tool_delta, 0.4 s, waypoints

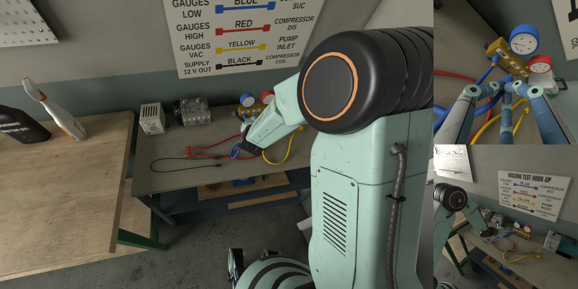R 163 552 518, 21 52 83, 91 -42 4, 5, tips 0 -12 147, 5 3 144, -11 9 147. Base. Camera 668, 0 82 58, 100 0 0

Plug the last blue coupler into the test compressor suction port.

R525416463519518486495t500515492i487492491m518487488 B500500500
